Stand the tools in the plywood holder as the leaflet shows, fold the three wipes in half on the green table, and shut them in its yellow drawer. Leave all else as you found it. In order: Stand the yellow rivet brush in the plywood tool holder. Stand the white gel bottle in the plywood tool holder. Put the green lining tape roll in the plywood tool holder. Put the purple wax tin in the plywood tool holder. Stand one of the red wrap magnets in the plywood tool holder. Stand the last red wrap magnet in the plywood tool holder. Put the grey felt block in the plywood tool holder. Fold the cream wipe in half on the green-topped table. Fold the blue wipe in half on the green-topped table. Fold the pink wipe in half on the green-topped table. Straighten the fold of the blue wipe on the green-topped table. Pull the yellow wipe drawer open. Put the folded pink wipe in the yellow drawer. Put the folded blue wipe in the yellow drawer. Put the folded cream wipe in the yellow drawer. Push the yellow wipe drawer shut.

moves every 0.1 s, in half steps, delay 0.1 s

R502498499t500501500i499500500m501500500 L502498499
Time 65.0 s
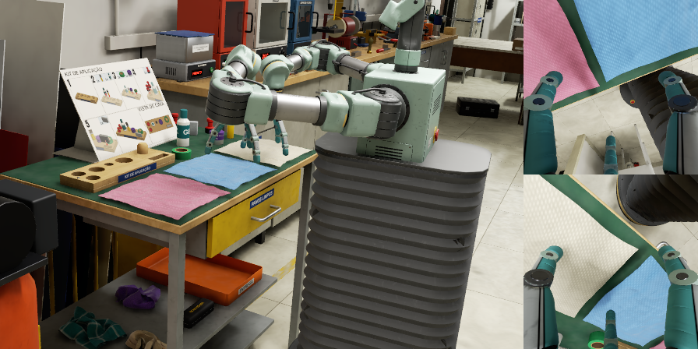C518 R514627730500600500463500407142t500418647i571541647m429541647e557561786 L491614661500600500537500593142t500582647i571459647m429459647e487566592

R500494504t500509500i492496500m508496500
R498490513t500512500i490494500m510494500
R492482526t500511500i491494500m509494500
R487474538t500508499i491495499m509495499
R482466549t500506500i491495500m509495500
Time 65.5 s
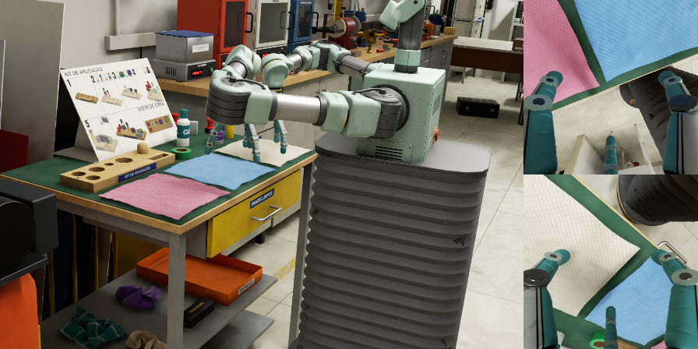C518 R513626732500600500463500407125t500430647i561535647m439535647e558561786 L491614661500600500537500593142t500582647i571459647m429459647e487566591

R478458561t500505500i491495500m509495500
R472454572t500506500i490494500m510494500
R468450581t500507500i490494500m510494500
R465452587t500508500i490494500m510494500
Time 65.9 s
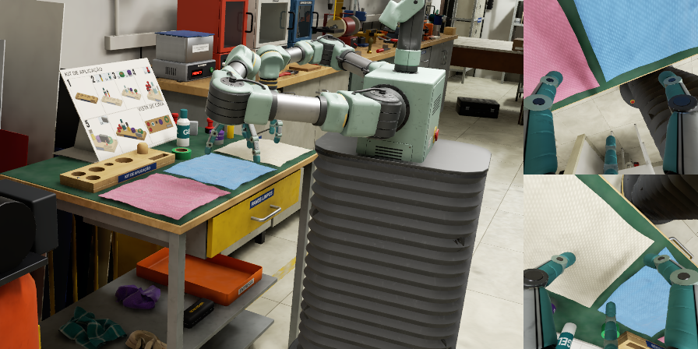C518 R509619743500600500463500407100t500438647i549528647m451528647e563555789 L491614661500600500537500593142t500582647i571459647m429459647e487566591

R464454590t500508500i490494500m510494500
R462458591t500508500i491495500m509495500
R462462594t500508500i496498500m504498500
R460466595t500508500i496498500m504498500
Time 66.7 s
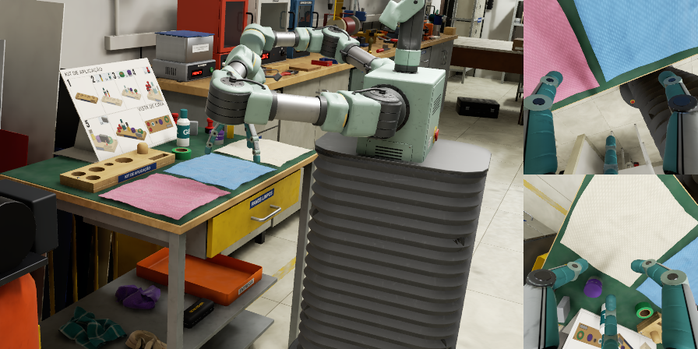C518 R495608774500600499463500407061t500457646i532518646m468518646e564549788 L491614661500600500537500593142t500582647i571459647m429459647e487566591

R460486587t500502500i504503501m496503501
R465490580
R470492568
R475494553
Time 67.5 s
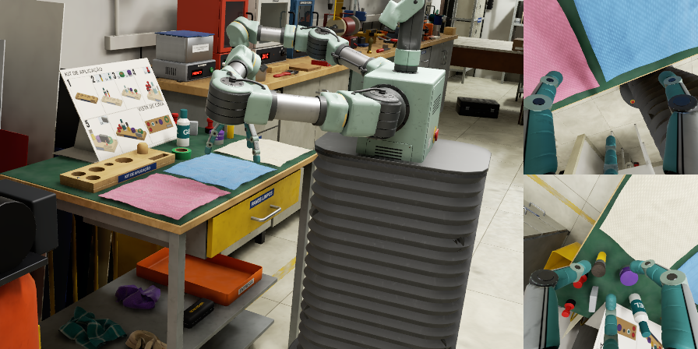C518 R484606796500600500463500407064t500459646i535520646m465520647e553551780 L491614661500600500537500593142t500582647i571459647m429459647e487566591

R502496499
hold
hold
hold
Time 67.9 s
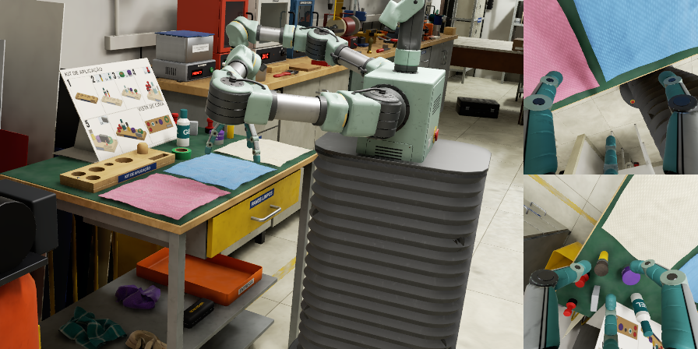C518 R484605796500600500463500407064t500459646i535520646m465520647e553551780 L491614661500600500537500593142t500582647i571459647m429459647e487566591

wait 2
R507496496
hold
R507496496
hold
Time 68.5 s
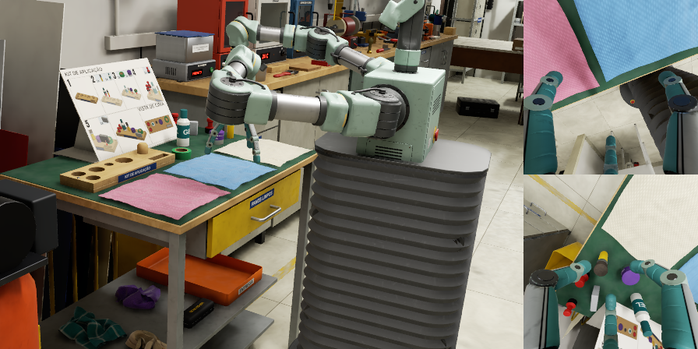C518 R484605796500600500463500407064t500459646i535520646m465520647e554551780 L491614661500600500537500593142t500582647i571459647m429459647e487566591

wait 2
R504498500
R508498502 B500500501
R512498505500502500500 B500500503
R516496507 B500500505
R518496511500504500500 B500500507
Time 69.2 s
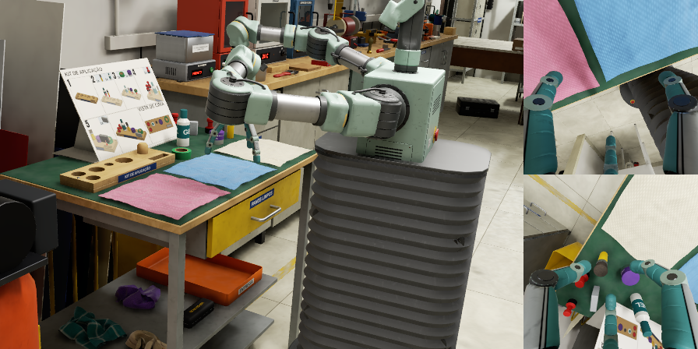C518 R485605796500600500463500407064t500459646i535520646m465520647e554551781 L491614660500600500537500593142t500582647i571459647m429459647e487566591

R521496513 B500500508
R523498517500504500500 B500500510
R528498521500506500500 B500500511
R533498525500508500500 B500500513
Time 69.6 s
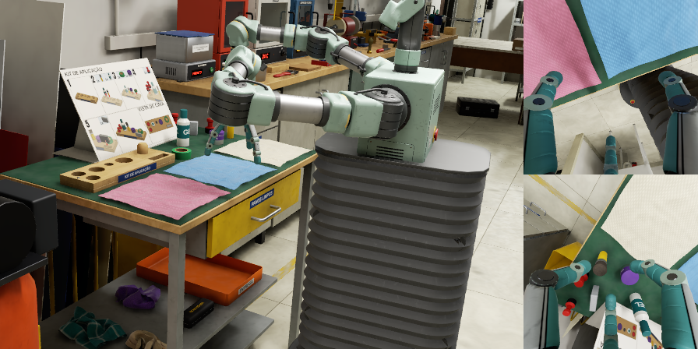C518 R484605795500600500463500407064t500459646i535520646m465520647e554550782 L491614658500600500535500594142t500582647i571459647m429459647e489566588

R537498527500508500500 B500500514
R540498530501508502500 B500500516
R544496532500508500500 B500500517
R546496536500508500500 B500500518
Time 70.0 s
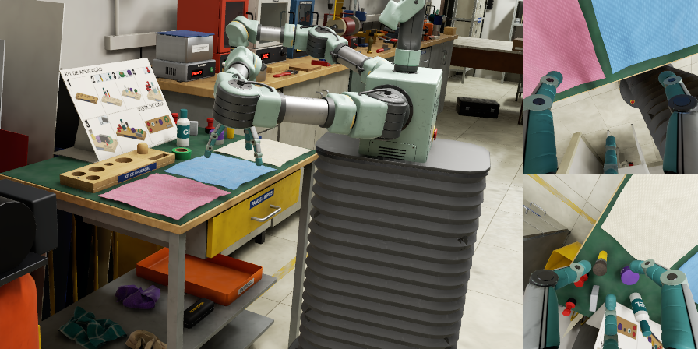C518 R484605795500600500463500407064t500459646i535520646m465520647e554550784 L492614653500600500531500595142t500582647i571459647m429459647e492566584

R550496538500510500500 B500500519
R551498540500510500500 B500500520
R553498541500510500500 B500500522
R555498544500512500500 B500500523
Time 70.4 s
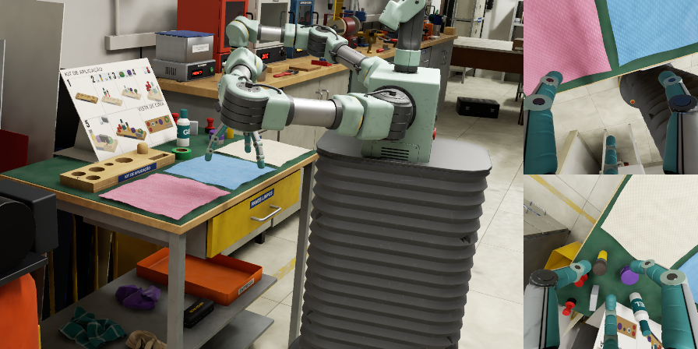C518 R484605795500600500463500407064t500459646i535520646m465520647e555550788 L492614647500600500526500597142t500582647i571459647m429459647e497566578

R558498545500512500500 B500500523
R559498547500512500500 B500500523
R562496547500512500500 B500500524
R563496549500512500500 B500500525
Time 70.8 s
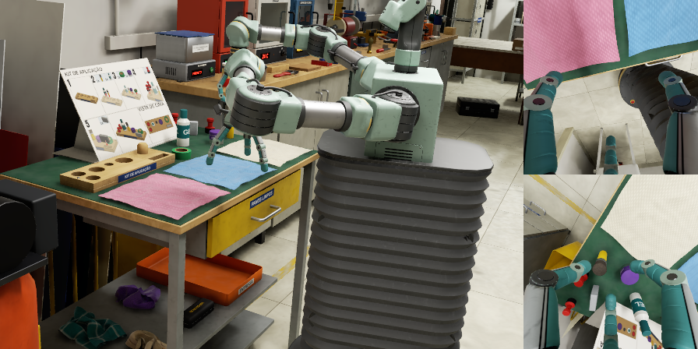C518 R484605795500600500463500407064t500459646i535520646m465520647e555550791 L494614639500600500519500598142t500582647i571459647m429459647e503566571

R563496549500512500500 B500500526
R563498549500514500500 B500500526
R564498551502514499500 B500500525
R564498551502514499500 B500500525
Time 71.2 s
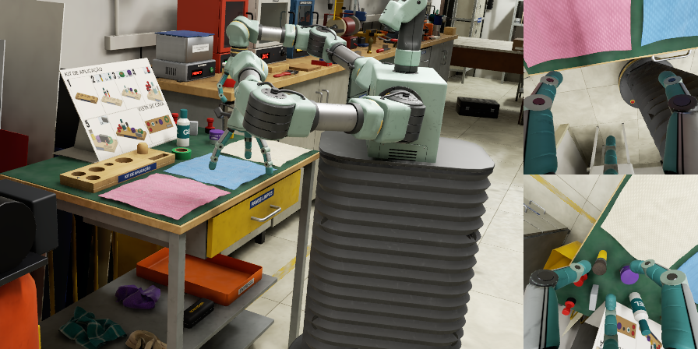C518 R484605795500600500463500407064t500459646i535520646m465520647e555551794 L496614630500600500511500599142t500582647i571459647m429459647e511566562

R564496551500512500500 B500500525
R563496549500512500500 B500500526
R563496549500512500500 B500500525
R562496547500512500500 B500500525
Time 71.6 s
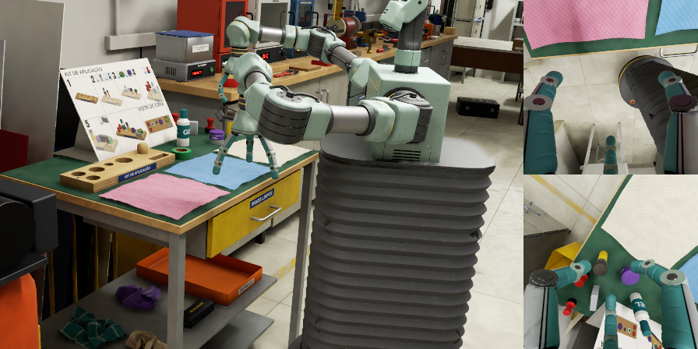C518 R484605796499600500463500407064t500459646i535520646m465520647e555552796 L498614623500600500504500600142t500582647i571459647m429459647e517566557

R560496548500512500500 B500500524
R559498547500512500500 B500500523
R558498545502512499500 B500500522
R554498542500512500500 B500500521
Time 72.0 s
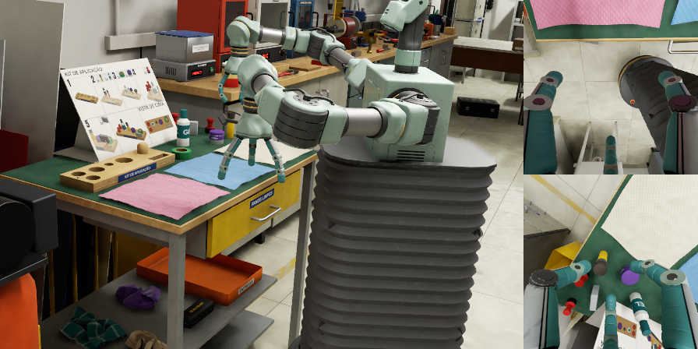C518 R485605796499600500463500407064t500459646i535520646m465520647e555555798 L502614615500600500496500600142t500582647i571459647m429459647e527566549

R552496539500512500500 B500500521
R550496538500510500500 B500500520
R549496537501510497500 B500500518
R543496535502508499500 B500500517
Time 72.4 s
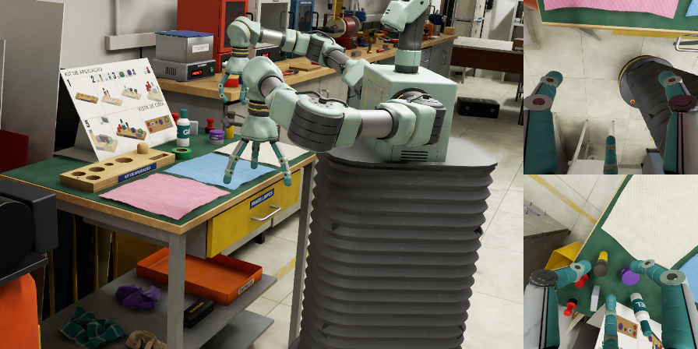C518 R485605796499600500462500407064t500459646i535520646m465520647e555558799 L505614609500600500490500600142t500582647i571459647m429459647e533566545

R541496532500508500500 B500500516
R537496527500506500500 B500500514
R536496526500506500500 B500500512
R531496521500506500500 B500500511
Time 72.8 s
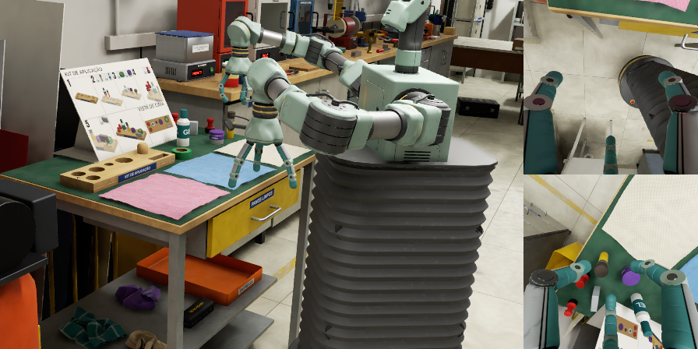C518 R485605796500600500462500407064t500459646i535520646m465520647e555561800 L507614605500600500486500599142t500582647i571459647m429459647e538566542

R527496519500506500500 B500500510
R523498517 B500500509
R520496514500504500500 B500500507
R515496510 B500500505
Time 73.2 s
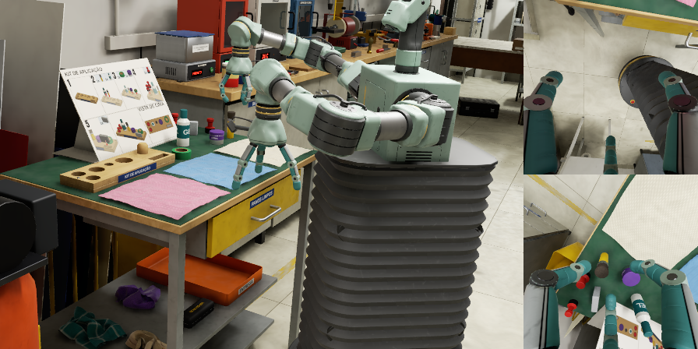C518 R486605797500600500462500407064t500459646i535520646m465520647e555562800 L509614602500600500484500599142t500582647i571459647m429459647e541566541

R510496506 B500500503
R508496502
hold
hold
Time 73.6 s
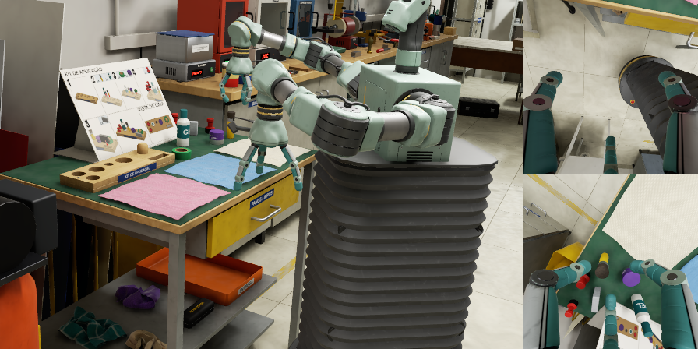C518 R486605797500600500462500407064t500459646i535520646m465520647e555563800 L509614601500600500483500598142t500582647i571459647m429459647e542566540

hold
R498500501t500502500i498499500m502499500
R494506506t500504500i496498500m504498500
R487514510
R483522514t500504500i496497500m504497500
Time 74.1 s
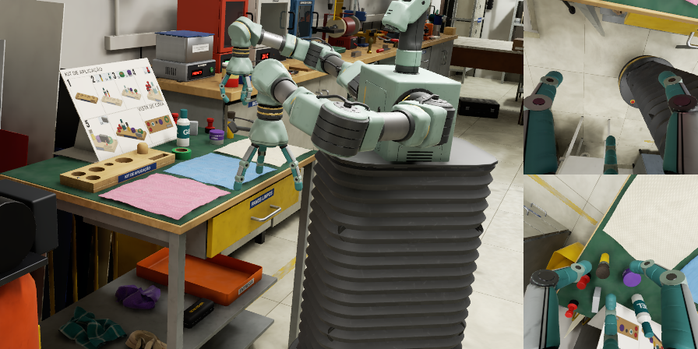C518 R486606797500600500462500407061t500461646i533519647m467519647e554563800 L509614601500600500483500598142t500582647i571459647m429459647e542566540

R481534515t500504500i497498500m503498500
R479544516i495497499m505497499
R486554512t500511497i486492495m514492495
R492562507t500502499i497498499m503498499
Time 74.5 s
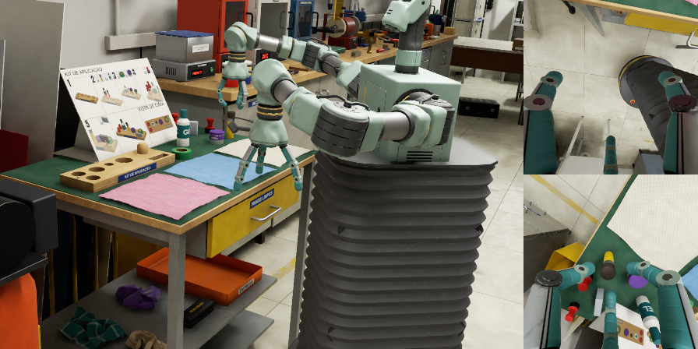C518 R482611800500600500462500407051t500466646i529517646m471517646e552564799 L509614601500600500483500598142t500582647i571459647m429459647e542566540

R499564503t500499501i503502501m497502501
R502562499
R502554499
R502546499
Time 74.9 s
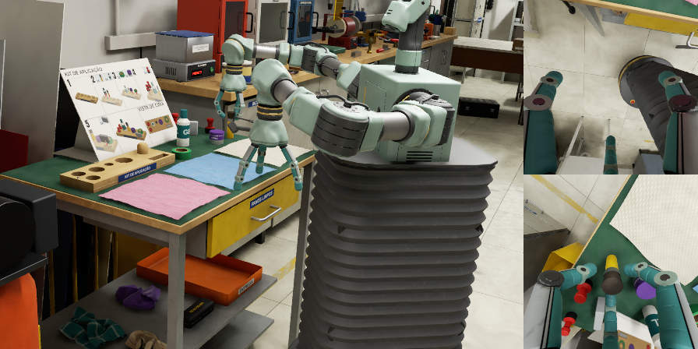C518 R481622801500600500462500407047t500468646i527515646m473515646e552566799 L509614601500600500483500598142t500582647i571459647m429459647e542566540

R503534498
R503524498500498500500
R503512498
hold
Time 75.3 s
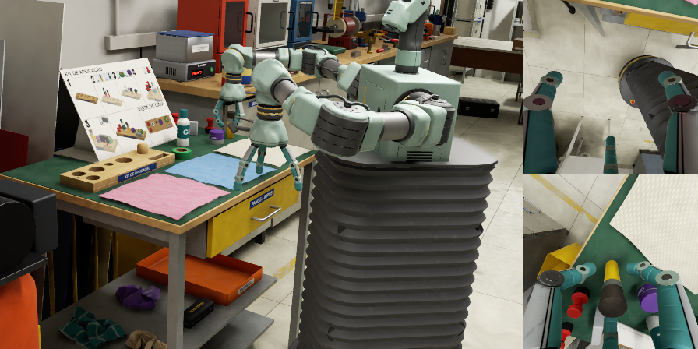C518 R481630801500600500463500407050t500467647i528516646m472516646e552569799 L509614601500600500483500598142t500582647i571459647m429459647e542566540

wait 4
R501496497
R501494497
hold
hold
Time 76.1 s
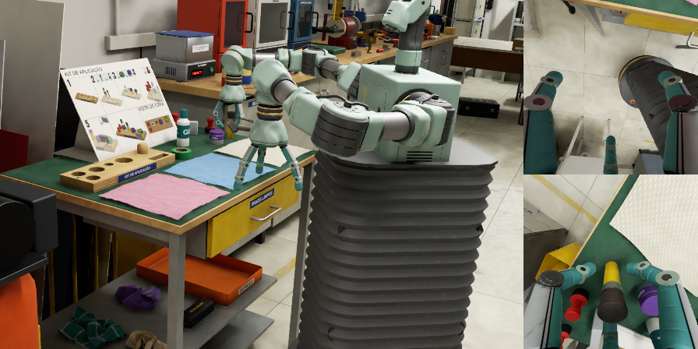C518 R481630801500600500463500407050t500467647i528516646m472516646e551568799 L509614601500600500483500598142t500582647i571459647m429459647e542566540

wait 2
Rt500505500i496498500m504498500
hold
Rt500505500
Rt500505500i496498500m504498500
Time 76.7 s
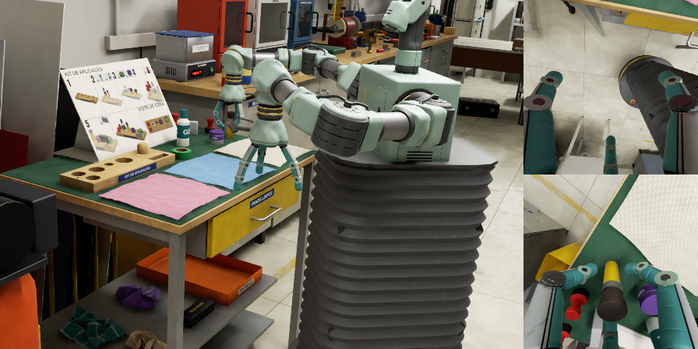C518 R481630801500600500463500407044t500471647i526515646m474515646e551568799 L509614601500600500483500598142t500582647i571459647m429459647e542566540

Rt500505500i497498500m503498500
Rt500505500i497498500m503498500
Rt500505500i497498500m503498500
Rt500505500i497498500m503498500
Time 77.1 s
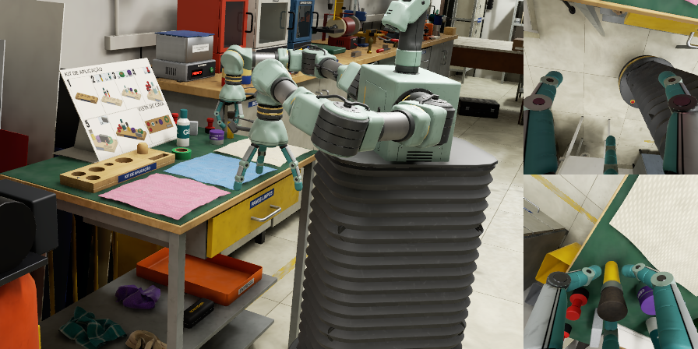C518 R481630801500600500463500407033t500477647i522513646m478513646e551568799 L509614601500600500483500598142t500582647i571459647m429459647e542566540

Rt500505500i497498500m504498500
Rt500505500i496498500m504498500
Rt500505500i496498500m504498500
Rt500505500i496498500m504498500
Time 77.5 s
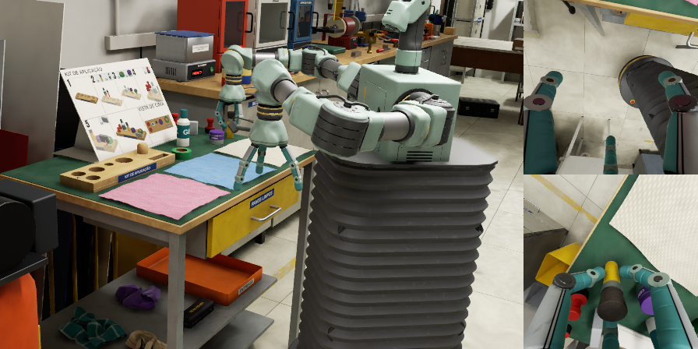C518 R481630801500600500463500407025t500482647i519511646m481511646e551568799 L509614601500600500483500598142t500582647i571459647m429459647e542566540

Rt500501500i496498500m501499500
Rt500503498i497498498m503498498
Rt500507496i492495495m509495495
Rt500511494i487492493m514492493
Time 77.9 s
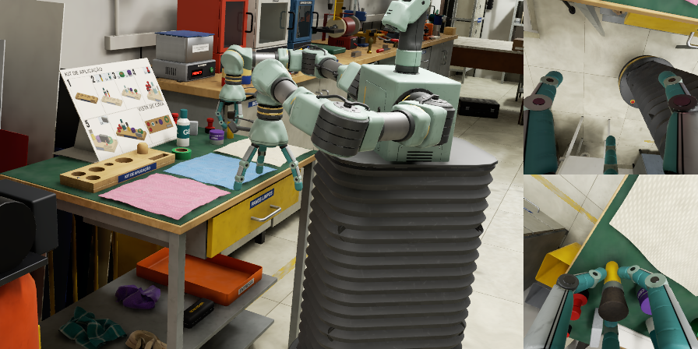C518 R481630801500600500463500407021t500484647i517510647m483510647e551568799 L509614601500600500483500598142t500582647i571459647m429459647e542566540

hold
hold
R502492499 L503494498
R502484499e494482497 L503486498e498488501
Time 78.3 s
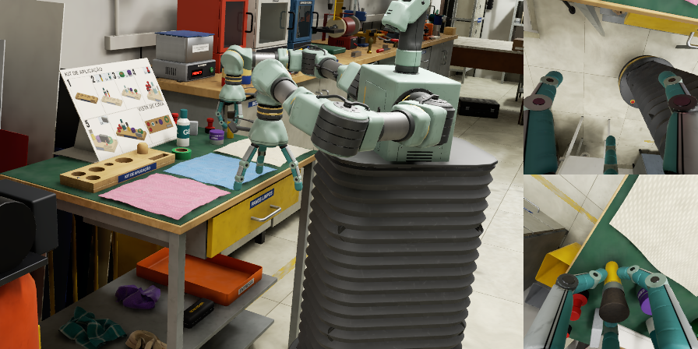C518 R481630801500600500463500407018t500486646i516509646m484510646e551568799 L509614601500600500483500598142t500582647i571459647m429459647e542566540

R502470499e494468497 L502472499e498474501
R501454497e494454497 L502456499e497458502
R502440496e494446497 L502444499e497448502
R503428498e495438499 L503430498e498438504
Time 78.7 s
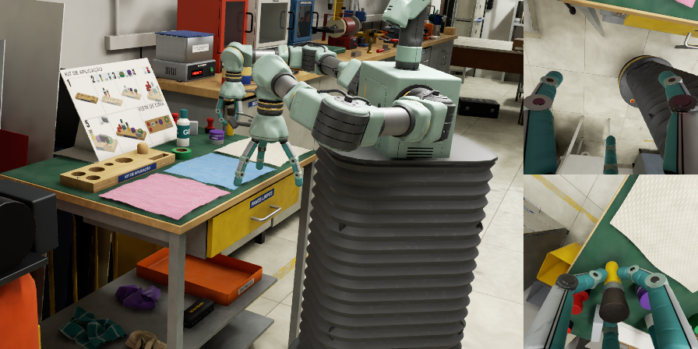C518 R480627801500600500463500407018t500486646i516509646m484510646e551565799 L509610601500600500483500598142t500582647i571459647m429459647e542562540

R503428498e495436499 L503430498e499436503
R503434498e495440499 L503436498e499440503
R503444498e494446497 L502446499e498448501
R502448499e494450497 L502450499e497452502
